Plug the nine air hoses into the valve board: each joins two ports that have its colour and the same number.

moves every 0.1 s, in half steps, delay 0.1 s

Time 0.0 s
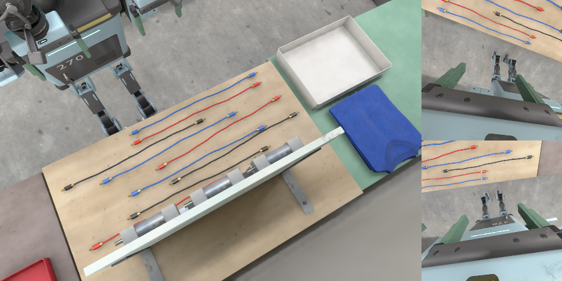C572 R411641350500600499417499444110e348608312 L467651393500600500417500444110e494606465

hold
B501502499
B503507497
B506514494
B509520490
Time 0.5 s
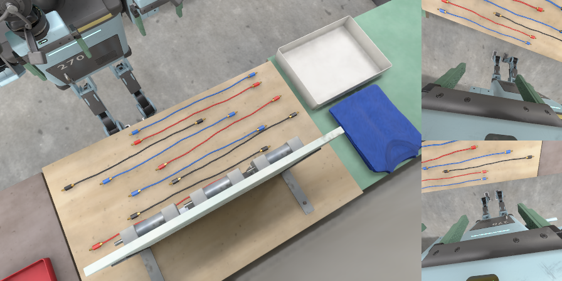C572 R413641350500600499417500445110e350608313 L470651393500600500417500445110e497606464

B511525488
B513530486
B515533485
B515533484
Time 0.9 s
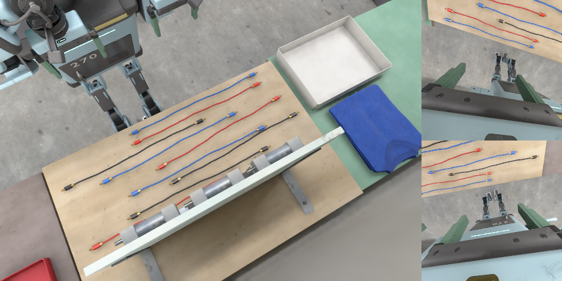C572 R424641351500600499414500448110e359608317 L483651392500600500414500448110e513606462

B515533484
B514531485
B512528487
B510523489
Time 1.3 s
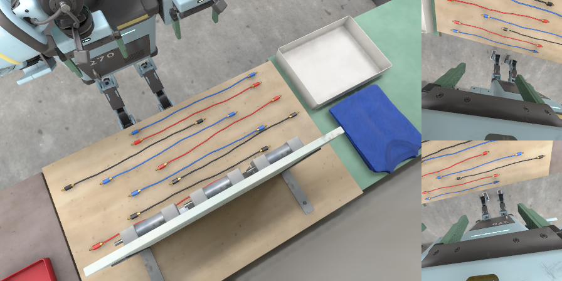C572 R436641351500600499412499452110e369608320 L497651389500600500412500452110e529606458

B508517491
B505510494
B502504498
hold
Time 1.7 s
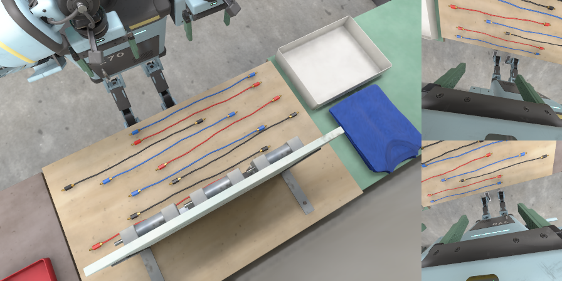C572 R441641351499600500411499454110e373608321 L502651388499600500411499454110e536606456

hold
hold
hold
hold
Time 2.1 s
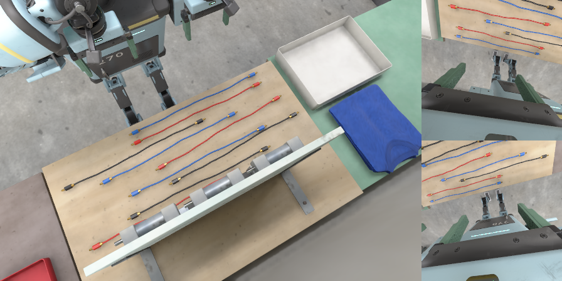C572 R440641351500600499411499454110e373608321 L501651388500600500411500454110e535606456

hold
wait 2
L504500493496502500500
L510502485492504497500e500500504
L518504476488506497500e496498509
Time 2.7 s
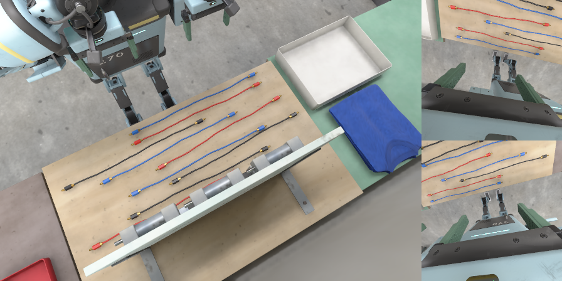C572 R440641351500600499411499454110e373608321 L502651387500600497411499455110e536606457

L525502466480510494500e496500514
L534500455475514491500e496502517
L543496449471518486500e495502518
L551490443467524481500e495502523
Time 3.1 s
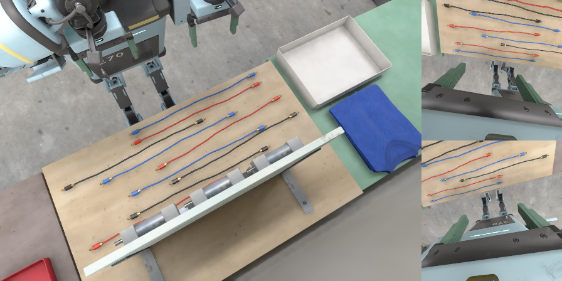C572 R440641351500600500411499454110e373608321 L508651379505598482407498463110e535607460

L561486439463528476500e497504527
L571478439460530469500e495506530
L578470438460534462500e494506532
L583460442461538453500e494508532
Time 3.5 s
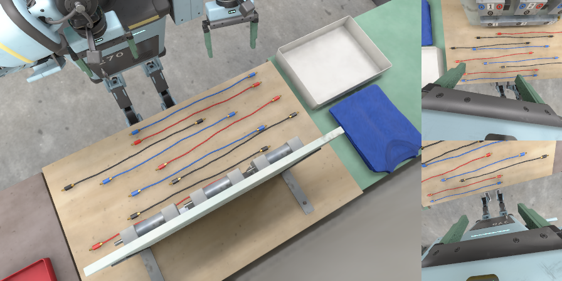C572 R440641351500600499411499454110e373608321 L522648366516587454402509483110e534608466

L584450447462540444500e493510536
L580444457465540437500e493512536
L576440468469542430500e492514538
L567438477472542425500e492516538
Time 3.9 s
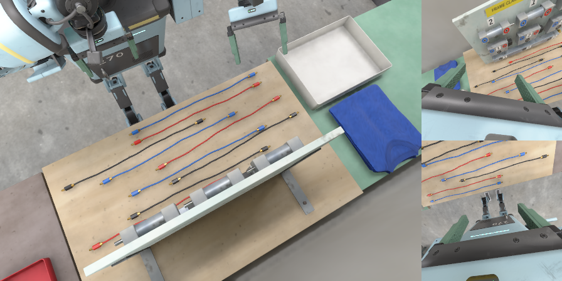C572 R440641351500600500411499454110e373608321 L539637355530561427413549505110e532610473

L559438486477542418500e494518539
L547444494479540415500e495518537
L534452503484538414500e493520536
L520462510488536411500e494522534
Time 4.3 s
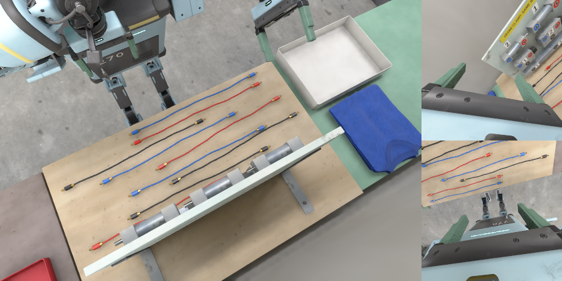C572 R440641351500600499411500454110e373608321 L551625352531528409461591515110e531614481

L507472514490536412500
L497482519492534416500
L490496522494530420500
L482506524497530424500
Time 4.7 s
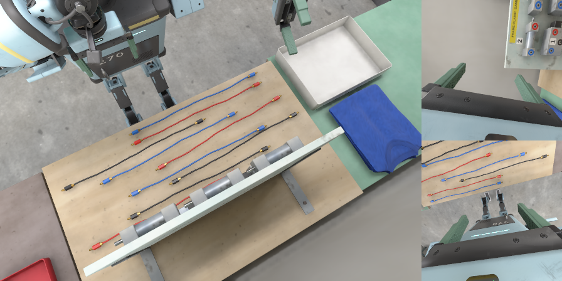C572 R440641351500600499411500454110e373608321 L552620356515506401528595510110e530619487

L479514525497528431500
L476520525496526436500
L476526525496526443500e498520518
L478528524498522451500e496510514
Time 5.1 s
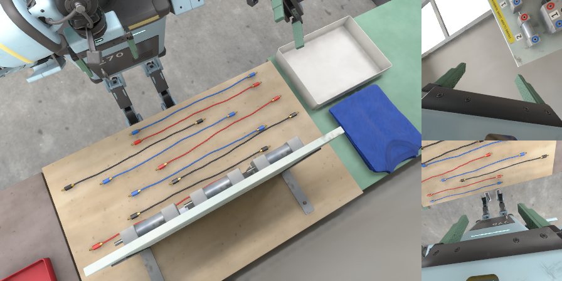C572 R440641351500600500411500454110e373608321 L547623361495500400573569497110e530624492

L480528520498518458500e497510512
L482524517498516466500
L486522515499514476500
L491514511499510483500
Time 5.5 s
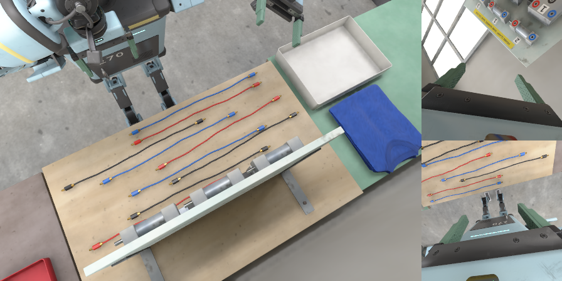C572 R440641351500600500411499454110e373608321 L542629365482502402588544484110e529626494

L494508506499506490500
hold
hold
hold
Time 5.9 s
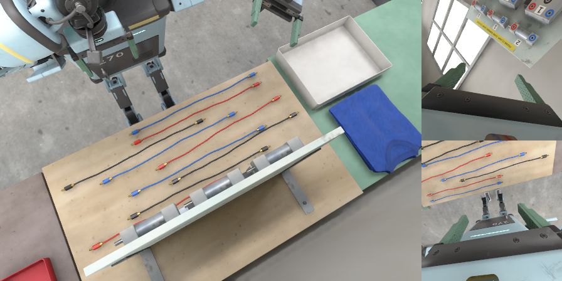C572 R440641351500600499411499454110e373608321 L541631367478503403590538481110e529627495

hold
L499502502
L497504505498504499500
L495508508498508499500e509518501
L493512510498510499500e514528504
L491516511497514498500e517536504
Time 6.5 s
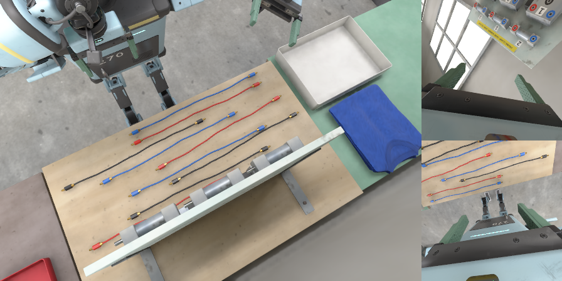C572 R440641351500600499411499454110e373608321 L540632368474502403590538477110e531631496

L486522510498516496500e519542503
L481530511499520497500e523546501
L476534511500524496500e527550499
L470544509503526492500e530556491
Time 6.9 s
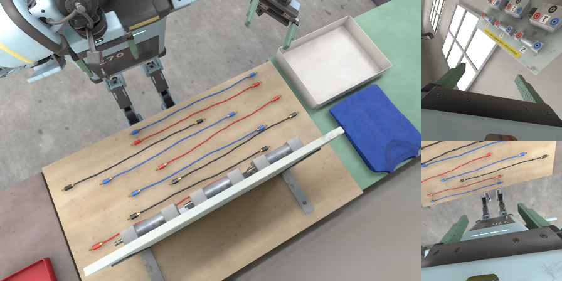C572 R440641351500600499411500454110e373608321 L537637370461501408587535464110e536641496

L465554506505528489500e532558483
L460560503508532488500e536554473
L457566501511534486500e538554467
L454574497515534481500e539552458
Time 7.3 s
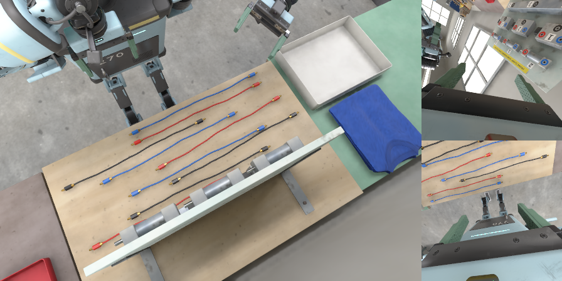C572 R440641351500600499411499454110e373608321 L528649371442509419579530447110e543653491

L456580495518534476500e539546451
L459584493521534471500e539538444
L465588492525532466500e537528438
L473588490525530461500
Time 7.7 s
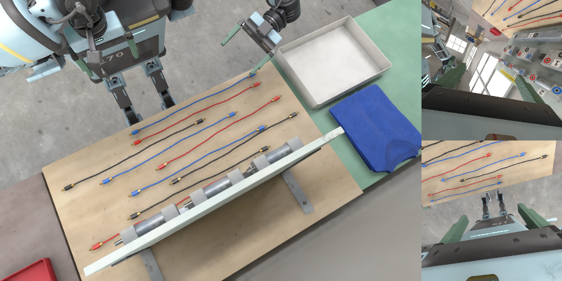C572 R440641351500600499411499454110e373608321 L519667370428532439569524431110e552662479

L483584489525528457500
L495580490528522454500e530506429
L508574488528518449500e524492430
L522562488525514447500e519476434
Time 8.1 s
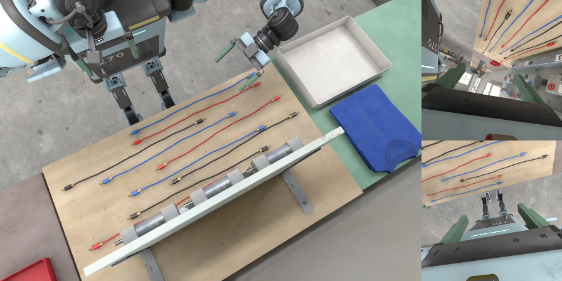C572 R440641351500600499411499454110e373607322 L516684368434565462561517423110e558663464

L535556487523510446500e514470438
L545540486521504445500e510468440
L549524487518500447500e506464447
L551514488515498450500e502466453
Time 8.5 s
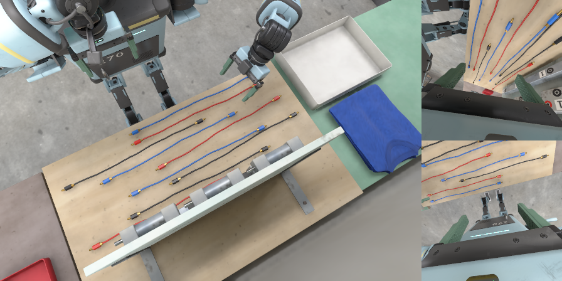C572 R440641351500600500411499454110e373608321 L525695365465591479561505421110e560656451

L551504488513498454500e501468458
L548498488510496459500e498468466
Re498498499 L543492489507494464500e496470473
L536490492503496469500e494472480
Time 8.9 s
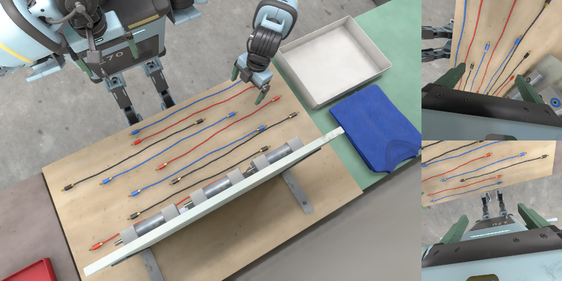C572 R440641351500600499411499454110e373607322 L535695362497599486563491423110e560649444

L528492494504496476500
L519488496501496484500
hold
L503500499
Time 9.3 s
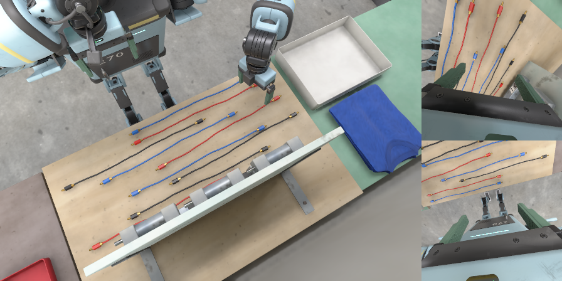C572 R440641351500600499411499454110e373608321 L541693361513598488563482424110e559646441

hold
hold
hold
R503500499
R510504495498500496500 L500500500501500498500
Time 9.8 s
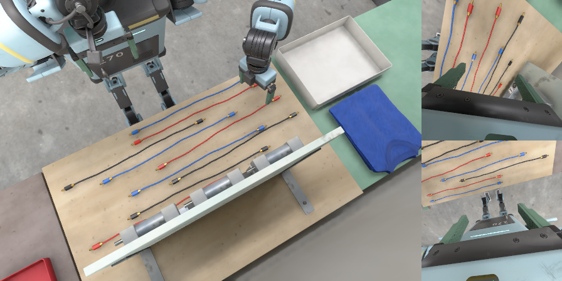C572 R440641351500600499411499454110e373608321 L541693361513598488563482424110e559646441

R524508485495498490500
R538510475495496482500e497504498
R552510464491492477500e496502500
R564510456485490471500e498504496
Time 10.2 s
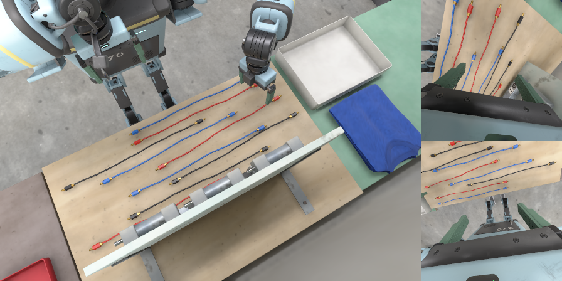C572 R448643346512599495413508451110e373609321 L541694361514598489563482424110e559647441

R574508445481488466500e499504494
R582506432476484463500e497506493
R588500423468478460500e497508493
R588492419461474461500e497508493 L500500500
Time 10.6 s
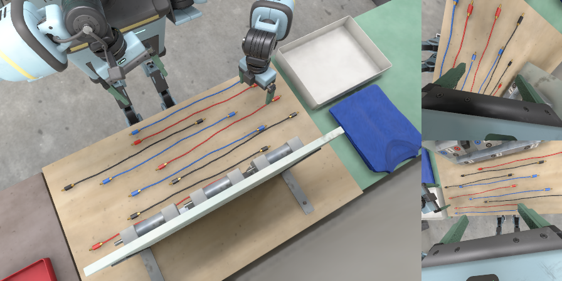C572 R466645332538591482424519438110e373610320 L541693361514598489563482424110e559646441

R587484418456472462500e497508493
R582476422449468465500e494510491
R577472426442462467500e497510491
R568468435437460471500e494510491
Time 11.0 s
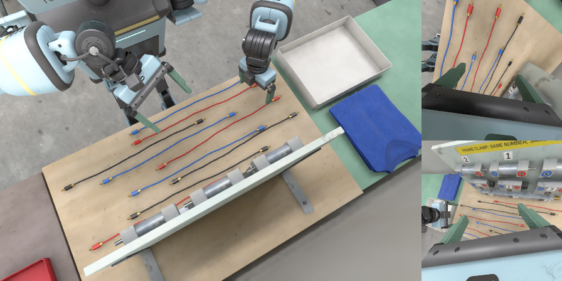C572 R484640316566567466447509416110e373612318 L541693361514598489563482424110e559646441

R560468448437460476500e495510492
R551472462436458480500e495510492
R544474476436458485500e495508492
R534482488438460489500e495510492
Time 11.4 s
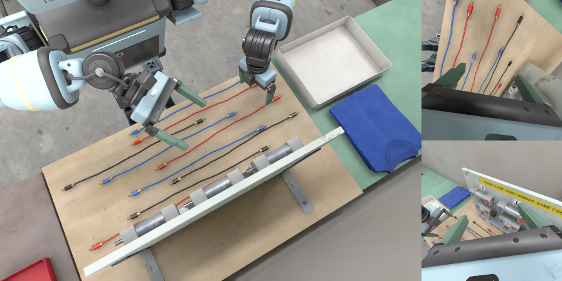C572 R494635307583542464471478407110e373613317 L541693361514598489563482424110e559646441

R527490496441462492500e495510492
R519498503448466495500e497510493
R515502510454470497500e496506495
R510508511462474499500
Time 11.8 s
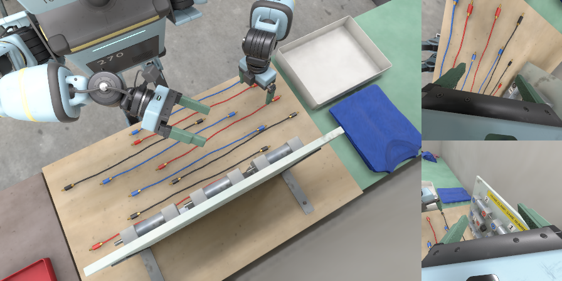C572 R500634308594523477496438421110e372616315 L541693361514598489563482424110e559647441

R506506509469480499500
R503508507478486500500
R501506506487490501500
hold
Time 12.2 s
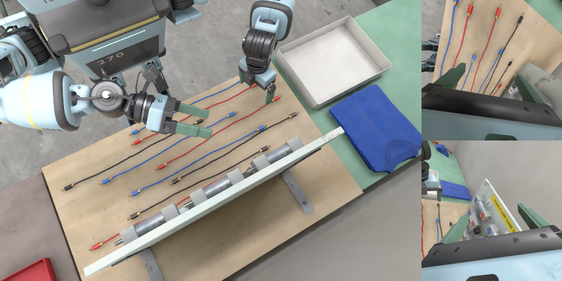C572 R501635309597520485505426433110e371617314 L541693361514598489563482424110e559646441

hold
hold
hold
R502500501498500499500
R503500502496498500500
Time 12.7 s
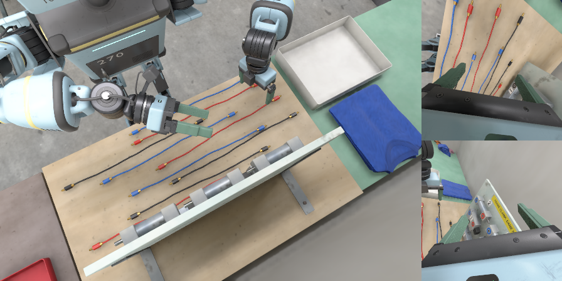C572 R501635310597520485505425434110e371617314 L541693361514598489563482424110e559646441

R504502505493494500500
R506502509487488499500
R508504513481484500500
R511506516477480499500
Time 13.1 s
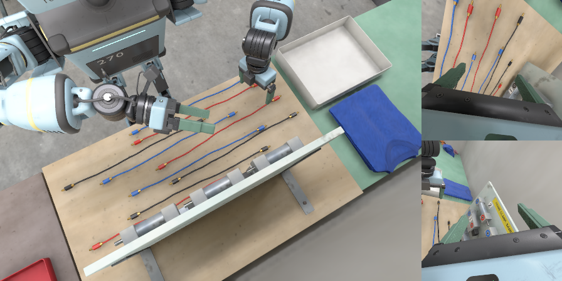C572 R503635311598518491510419442110e372618314 L541693361514598489563482424110e559646441

R512510522471476498500
R510518525467474500500
R506522528461470501500
R503530533458466502500
